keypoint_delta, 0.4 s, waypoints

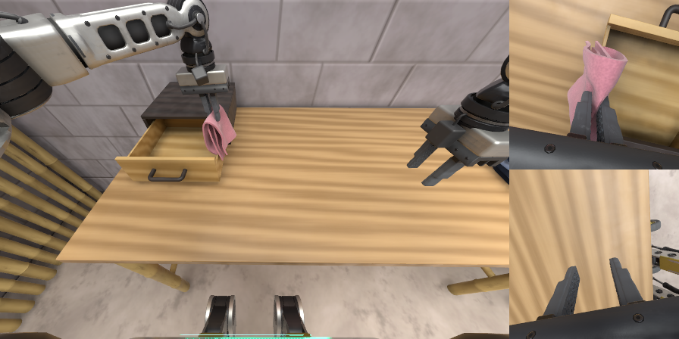R 355 269 236, 0 100 -1, 1 -1 -100, 40. L -114 254 430, 6 100 0, -100 6 1, 8. Base. Head 0 48. Camera 1236, 0 74 67, 100 0 0

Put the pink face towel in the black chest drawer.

R500500500 L359595501562496501551485501 B500500500
